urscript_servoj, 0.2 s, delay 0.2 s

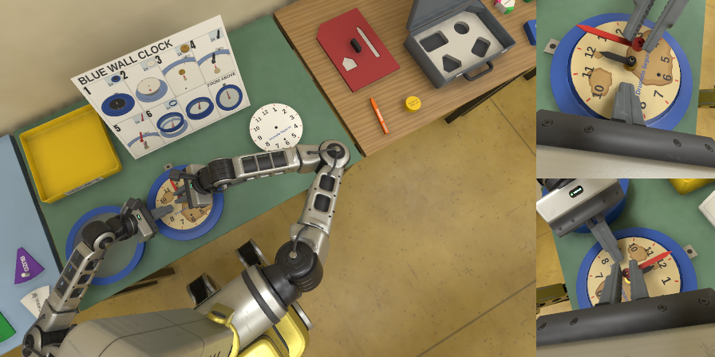R joints 59 56 -62 129 -102 56 0, 390 -67 89, 27 66 -70, 93 -37 0, 12. L joints 54 36 -63 111 -96 61 -28, 392 -15 39, 0 -72 -70, -100 0 0, 0. Torso joints 314. Base. Camera 112 -181 961, 19 -14 -97, -59 -81 0
servoj([1.0320, 0.9764, -1.0898, 2.2566, -1.7888, 0.9801, -0.0013]) # right
rq_move(227) # right
servoj([0.9483, 0.6338, -1.1074, 1.9452, -1.6686, 1.0703, -0.4831]) # left
rq_move(255) # left
set_torso([0.314])
set_base([0.000, 0.000, 0.0000])

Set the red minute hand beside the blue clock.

servoj([0.9587, 1.1993, -1.0309, 2.2666, -1.5908, 0.9010, -0.2391]) # right
rq_move(254) # right
servoj([0.9463, 0.6315, -1.1141, 1.9400, -1.6733, 1.0749, -0.4818]) # left
set_base([0.000, 0.000, 0.0001])
